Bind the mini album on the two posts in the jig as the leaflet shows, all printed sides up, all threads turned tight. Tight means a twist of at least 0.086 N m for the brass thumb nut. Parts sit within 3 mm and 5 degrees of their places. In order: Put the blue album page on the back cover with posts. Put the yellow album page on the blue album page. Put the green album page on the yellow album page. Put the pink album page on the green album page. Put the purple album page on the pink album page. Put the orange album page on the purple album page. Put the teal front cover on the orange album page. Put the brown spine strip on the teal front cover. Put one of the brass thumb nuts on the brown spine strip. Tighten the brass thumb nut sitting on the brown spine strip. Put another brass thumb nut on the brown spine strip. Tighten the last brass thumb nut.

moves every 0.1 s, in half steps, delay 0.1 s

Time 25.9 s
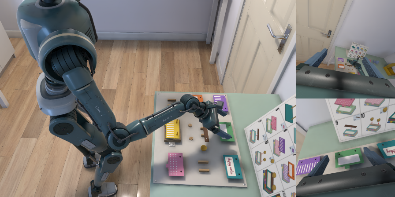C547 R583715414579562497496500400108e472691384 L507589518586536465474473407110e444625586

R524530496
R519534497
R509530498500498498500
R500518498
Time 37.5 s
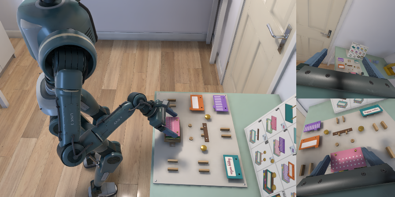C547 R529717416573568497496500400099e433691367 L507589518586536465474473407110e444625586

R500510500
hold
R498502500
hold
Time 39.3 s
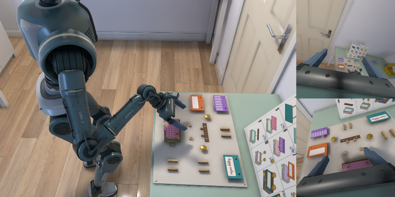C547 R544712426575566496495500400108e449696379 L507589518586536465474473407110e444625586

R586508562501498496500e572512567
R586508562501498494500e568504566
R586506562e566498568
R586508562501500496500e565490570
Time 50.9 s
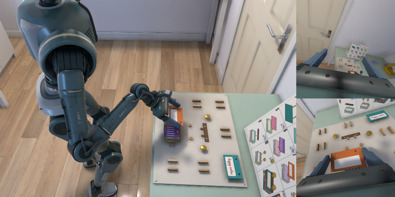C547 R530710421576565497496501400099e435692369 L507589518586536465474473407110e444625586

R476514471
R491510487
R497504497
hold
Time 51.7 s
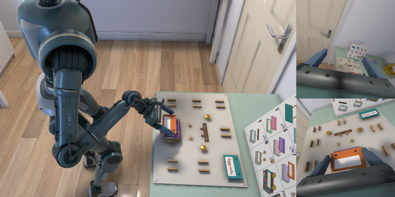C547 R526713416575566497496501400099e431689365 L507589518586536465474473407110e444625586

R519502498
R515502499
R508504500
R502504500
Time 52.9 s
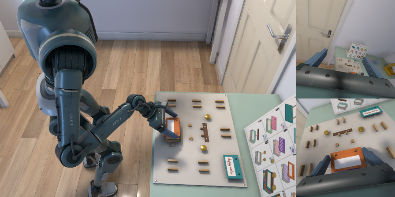C547 R529717415575566497496501400099e433690366 L507589518586536465474473407110e444625586

hold
hold
R500500500500500500510
R500500500500500500509
hold
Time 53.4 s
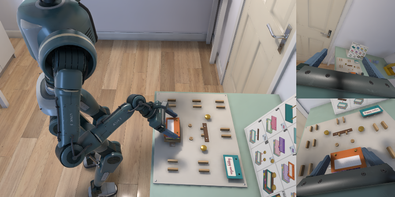C547 R529717415575566497496501400106e433690366 L507589518586536465474473407110e444625586

hold
hold
hold
R510478492
R523458481500500498500e521492489
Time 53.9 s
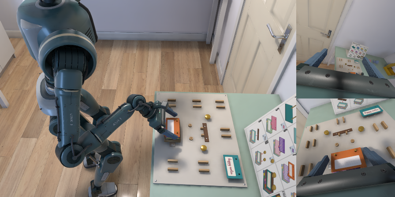C547 R529717415575566497496501400108e433690366 L507589518586536465474473407110e444625586

R546470462e529486482
R567492445499500498500e537480476
R579502437499500496500e539478475
R580504433e539478477
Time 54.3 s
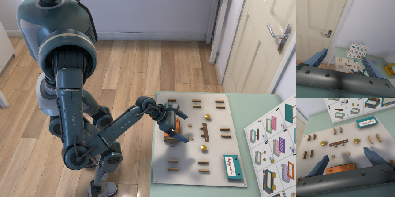C547 R544712404576564497496501400108e442686360 L507589518586536465474473407110e444625586

R580504433501500496500
R580504435499500496500
R580506435499500496500
R578506435e545480495
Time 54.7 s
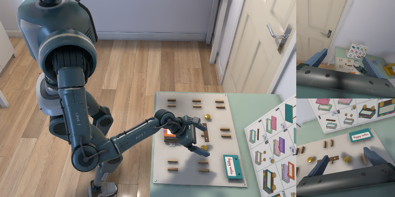C547 R562713389578562497496500400108e451680356 L507589518586536465474473407110e444625586

R577506437500500498500e546482499
R575506438499500496500e549482500
R564506448e543484502
R548504463e534488504
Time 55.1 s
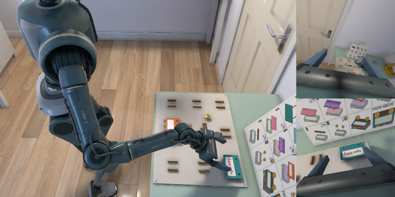C547 R578714375579561497496500400108e462676356 L507589518586536465474473407110e444625586

R525502481
R505500495500500498500
R498500500
hold
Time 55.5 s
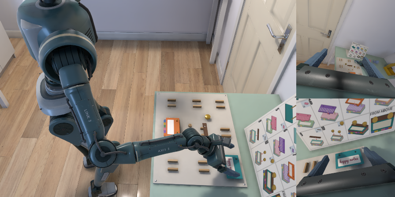C547 R581714372580560497496500400108e464675357 L507589518586536465474473407110e445625586

R502504500
R511520499
R519534497500498500500
R517536498
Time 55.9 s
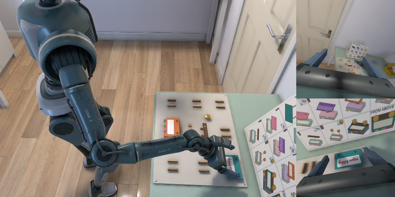C547 R584718372580560497496500400108e466676358 L507589518586536465474473407110e445625586

R508532500e513496505
R502520500
R500506498
hold
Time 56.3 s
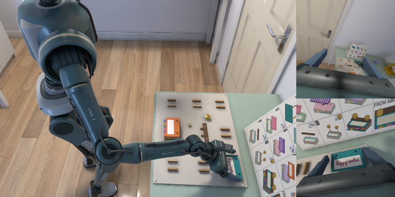C547 R585723372580560497497500400108e468676359 L507589518586536465474473407110e444625586

hold
R500500500500500500488
hold
hold
hold
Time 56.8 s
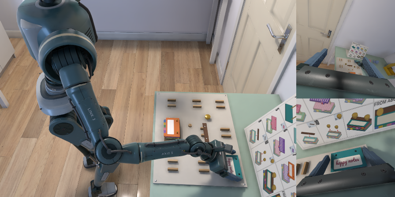C547 R585723372580560498497500400100e468676359 L507589518586536465474473407110e444625586

hold
R500500500500500500496
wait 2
R497476503
R488454507
R463456526
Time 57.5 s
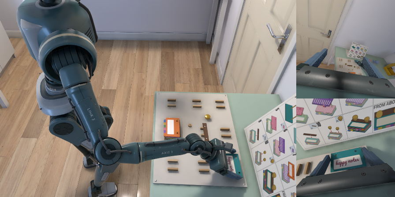C547 R584718372580560497496500400099e467674357 L507589518586536465474473407110e444625586

R437468546
R422482557500500502500e445514489
R415490561
R414496563
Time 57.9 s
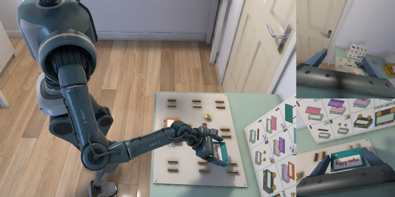C547 R567713385579561497497500400099e455676354 L507589518586536465474473407110e444625586

R414496563
R412496563e443526513
R414496563e446528518
R414496563e450526521
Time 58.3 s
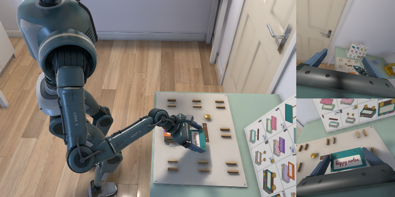C547 R548712399579561498497501400099e443681356 L507589518586536465474473407110e444625586

R417498562501500502500e451526523
R419498560
R427498554
R444504542
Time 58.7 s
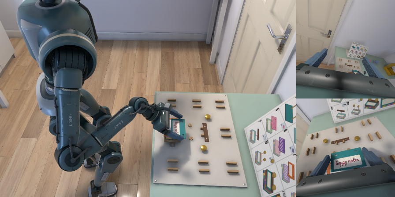C547 R530711412579561498496501400099e432686361 L507589518586536465474473407110e445625586

R464508528
R482506514
R495504503
hold
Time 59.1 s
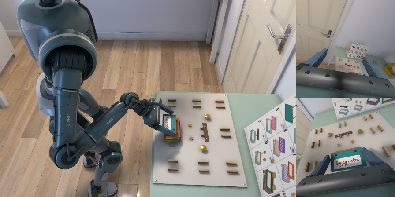C547 R525712416579561498496502400099e429687363 L507589518586536465474473407110e445625586

hold
R510502500
R516504500
R516504500
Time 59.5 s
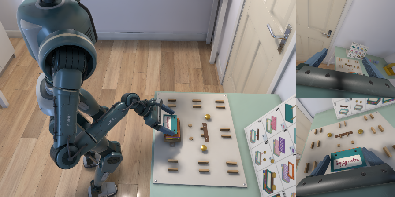C547 R527713416579561498496502400099e431688363 L507589518586536465474473407110e445625586

R515502499
R510502500
R504504499
R500508500
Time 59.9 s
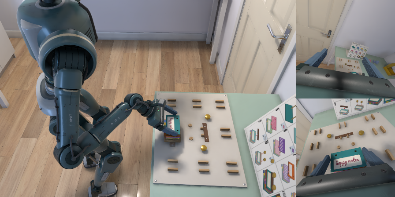C547 R529714416579561498497502400099e433688364 L507589518586536465474473407110e445625586

R500512500
R500512500500502500500
R500510500
R500506500
